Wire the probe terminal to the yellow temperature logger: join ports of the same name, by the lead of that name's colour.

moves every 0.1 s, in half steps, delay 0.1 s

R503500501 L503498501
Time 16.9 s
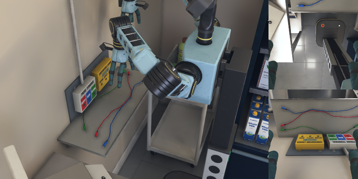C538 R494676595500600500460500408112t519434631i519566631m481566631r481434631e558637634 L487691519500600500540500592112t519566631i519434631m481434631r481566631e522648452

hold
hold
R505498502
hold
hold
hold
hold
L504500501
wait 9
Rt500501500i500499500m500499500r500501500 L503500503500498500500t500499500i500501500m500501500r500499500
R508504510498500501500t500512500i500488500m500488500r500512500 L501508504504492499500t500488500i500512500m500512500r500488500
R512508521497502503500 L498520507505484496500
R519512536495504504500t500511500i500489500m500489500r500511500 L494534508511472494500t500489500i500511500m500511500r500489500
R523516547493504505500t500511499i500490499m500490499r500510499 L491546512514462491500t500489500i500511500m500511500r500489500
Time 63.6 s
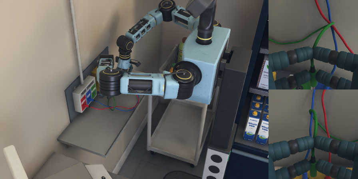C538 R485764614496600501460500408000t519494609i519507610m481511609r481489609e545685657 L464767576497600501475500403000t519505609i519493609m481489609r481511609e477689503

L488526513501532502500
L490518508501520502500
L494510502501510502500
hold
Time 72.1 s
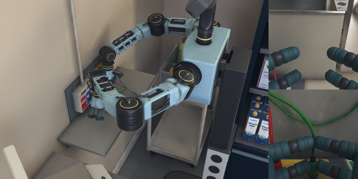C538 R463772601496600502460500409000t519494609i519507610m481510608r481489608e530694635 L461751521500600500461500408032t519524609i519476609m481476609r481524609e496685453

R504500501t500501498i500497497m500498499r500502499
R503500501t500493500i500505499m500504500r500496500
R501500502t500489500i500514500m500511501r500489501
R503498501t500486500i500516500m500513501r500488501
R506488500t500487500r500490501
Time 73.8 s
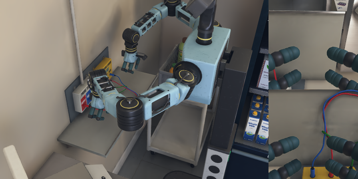C538 R498754619499600500460500408032t519476609i519524609m481524609r481476610e558679667 L462751521500600500460500408032t519524609i519476609m481476609r481524609e496685453

R575484596
R561488576e582500532
R543492555
R525494529
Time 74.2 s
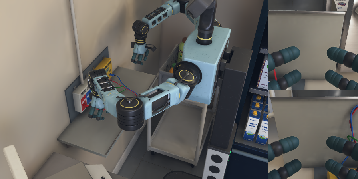C538 R509751633499600500460499408032t519476609i519524609m481524609r481476610e574680674 L462751521500600500460500408032t519524609i519476609m481476609r481524609e496685453

hold
hold
hold
hold
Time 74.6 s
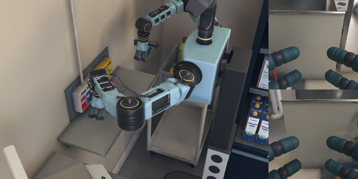C538 R511751636500600500460500408032t519476609i519524609m481524609r481476610e576680674 L462751521500600500461500408032t519524609i519476609m481476609r481524609e496685453

R503500501
hold
hold
hold
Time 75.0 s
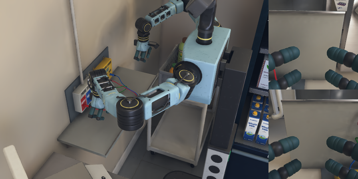C538 R511751636500600500460500408032t519476609i519524609m481524609r481476610e576680674 L462751521500600500460500408032t519524609i519476609m481476609r481524609e496685453

hold
hold
hold
hold
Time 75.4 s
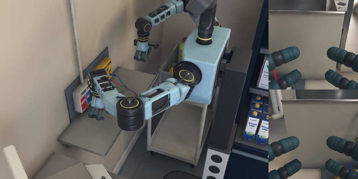C538 R511751636500600500460500408032t519476609i519524609m481524609r481476610e576680674 L462751521500600500460500408032t519524609i519476609m481476609r481524609e496685453

done
